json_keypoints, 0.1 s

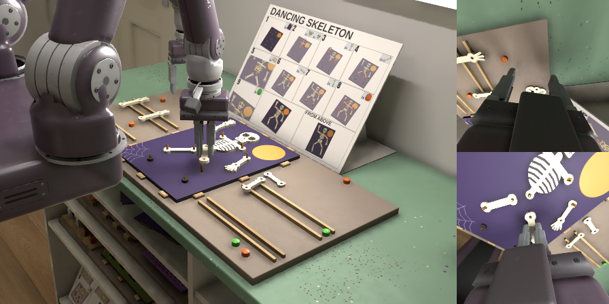R 383 -43 65, 1 0 -100, 78 -63 1, 12. L 559 288 58, -1 0 -100, 94 -34 -1, 71. Base. Camera -231 -925 610, 54 71 -46, 80 -60 2
{"right": {"points": [382.1, -42.1, 184.7, 370.8, -32.6, 64.6, 395.5, -52.6, 64.9]}, "left": {"points": [560.3, 287.7, 177.9, 602.2, 272.4, 57.6, 516.5, 303.0, 58.3]}, "base": [0.0, 0.0, 0.000]}

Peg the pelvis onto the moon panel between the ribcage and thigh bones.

{"right": {"points": [379.8, -39.0, 182.1, 372.4, -32.7, 62.1, 387.8, -45.5, 62.1]}, "left": {"points": [560.3, 287.7, 177.8, 602.3, 272.5, 57.5, 516.6, 303.1, 58.1]}, "base": [-0.1, 0.1, 0.000]}
